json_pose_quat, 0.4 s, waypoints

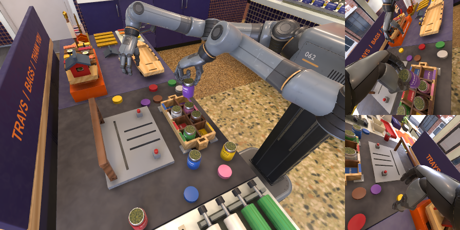R 654 -501 190, 0 1 -100, 72 70 1, 69, tips 17 4 124, 27 89 125, 6 89 124, -13 40 67. L 487 -266 218, 0 1 -100, -69 72 1, 37, tips 16 -19 123, 26 -72 125, 6 -72 125, -13 -42 58. Base. Camera 791 221 620, -30 -62 -73, -90 43 1
{"right": {"position": [0.654, -0.501, 0.190], "rotation": [0.001, 0.389, 0.921, 0.004], "gripper": 0.069, "thumb": [0.017, 0.004, 0.124], "index": [0.027, 0.089, 0.125], "middle": [0.006, 0.089, 0.124], "ring": [-0.013, 0.040, 0.067]}, "left": {"position": [0.487, -0.266, 0.218], "rotation": [0.001, 0.372, -0.928, -0.004], "gripper": 0.037, "thumb": [0.016, -0.019, 0.123], "index": [0.026, -0.072, 0.125], "middle": [0.006, -0.072, 0.125], "ring": [-0.013, -0.042, 0.058]}, "base": [0.000, 0.000, 0.000]}

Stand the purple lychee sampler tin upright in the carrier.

{"left": {"position": [0.473, -0.326, 0.165], "rotation": [-0.002, 0.376, -0.926, -0.001], "gripper": 0.023, "thumb": [0.019, -0.045, 0.117], "index": [0.025, -0.058, 0.122], "middle": [0.006, -0.058, 0.120], "ring": [-0.013, -0.043, 0.057]}}
